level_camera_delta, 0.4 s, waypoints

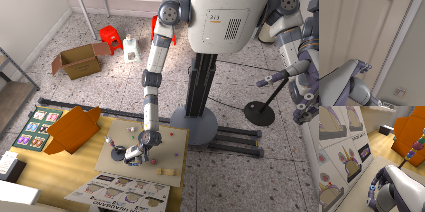R -184 981 261, -2 93 -37, -100 1 6, 4, tips 17 33 105, 18 60 108, 6 44 68, -10 41 60, -21 40 54. L 258 355 245, -81 46 -36, -28 25 93, 96, tips 15 12 123, 21 -106 124, 4 -106 125, -13 -107 122, -28 -104 102. Base. Camera 1032, -4 84 54, 100 5 0

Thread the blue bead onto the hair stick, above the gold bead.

R504417566500498501496t501502500i501496498m500500500r500500499l500500500 L500500501500500500500m500500500 B500500500
